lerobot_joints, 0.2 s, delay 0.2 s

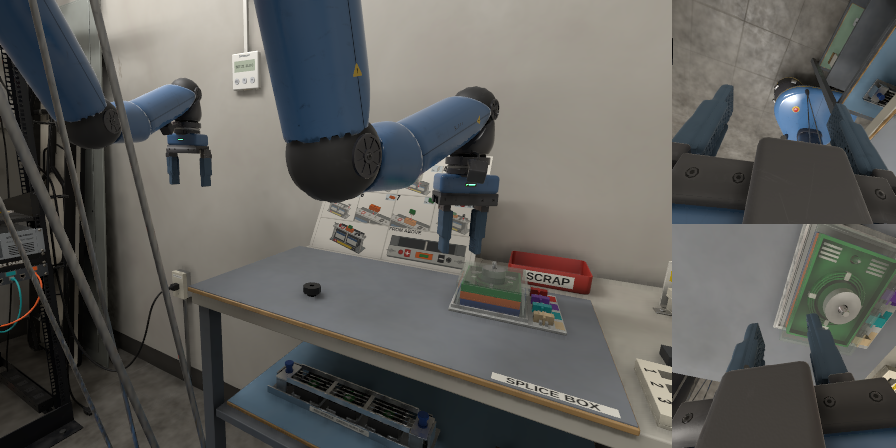R joints 25 7 103 0 -110 -45, 436 -386 111, 0 -1 -100, 34 -94 1, 44. L joints 11 26 88 0 -114 -11, 569 307 177, 0 0 -100, 0 -100 0, 94. Torso joints 801. Base. Camera -188 -376 261, 93 32 -20, 33 -94 3
{"right_j1.pos": 25.4, "right_j2.pos": 7.3, "right_j3.pos": 102.9, "right_j4.pos": -0.4, "right_j5.pos": -109.8, "right_j6.pos": -45.2, "right_grip.pos": 46, "left_j1.pos": 10.6, "left_j2.pos": 26.0, "left_j3.pos": 88.1, "left_j4.pos": 0.0, "left_j5.pos": -114.1, "left_j6.pos": -10.6, "left_grip.pos": 100, "t1.pos": 801.1, "forward.pos": 0.0, "left.pos": 0.0, "turn_left.pos": 0.0}

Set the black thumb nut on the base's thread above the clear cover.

{"right_j1.pos": 13.2, "right_j2.pos": -1.8, "right_j3.pos": 113.4, "right_j4.pos": -0.4, "right_j5.pos": -111.3, "right_j6.pos": -40.1, "right_grip.pos": 46, "left_j1.pos": 10.7, "left_j2.pos": 25.9, "left_j3.pos": 88.1, "left_j4.pos": 0.0, "left_j5.pos": -114.1, "left_j6.pos": -10.7, "left_grip.pos": 100, "t1.pos": 801.2, "forward.pos": 0.1, "left.pos": -0.1, "turn_left.pos": 0.0}
